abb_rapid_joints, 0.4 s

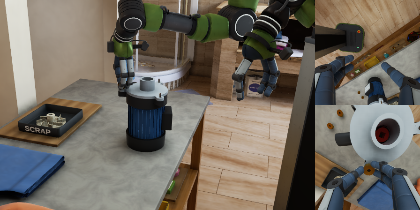R joints 10 4 98 -40 -96 -101, 476 -360 212, 0 0 -100, 8 100 0, 15, tips 0 -15 145, 12 15 146, -12 18 146. L joints -52 -18 132 -31 -87 -133, 305 26 284, 0 0 -100, 100 2 0, 63, tips 0 41 145, 12 -39 146, -12 -40 146. Torso joints 830. Base. Camera 951 617 588, -49 -78 -38, -86 52 4
T_ROB_R: MoveAbsJ [9.7,3.8,98.4,-39.8,-96.0,-101.4], vmax, fine, tool0;
T_ROB_R: g_MoveTo 14.9;
T_ROB_R: Set_thumb [0.0,-15.1,144.9];
T_ROB_R: Set_index [11.5,15.5,145.8];
T_ROB_R: Set_middle [-11.5,18.4,146.4];
T_ROB_L: MoveAbsJ [-52.1,-18.1,131.8,-31.1,-87.3,-133.0], vmax, fine, tool0;
T_ROB_L: g_MoveTo 63.3;
T_ROB_L: Set_thumb [0.0,40.9,145.1];
T_ROB_L: Set_index [11.5,-39.4,146.3];
T_ROB_L: Set_middle [-11.5,-39.5,146.3];
Set_torso [830.4];
Set_base [0.0,0.0,0.0];

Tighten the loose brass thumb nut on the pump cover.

T_ROB_R: MoveAbsJ [10.2,8.4,92.8,-40.3,-110.6,-83.0], vmax, fine, tool0;
T_ROB_R: g_MoveTo 0.4;
T_ROB_R: Set_thumb [0.0,0.2,139.0];
T_ROB_R: Set_index [11.5,5.8,142.1];
T_ROB_R: Set_middle [-11.5,5.0,141.8];
T_ROB_L: g_MoveTo 64.1;
T_ROB_L: Set_thumb [0.0,41.1,145.1];
T_ROB_L: Set_index [11.5,-39.8,146.4];
T_ROB_L: Set_middle [-11.5,-39.8,146.3];
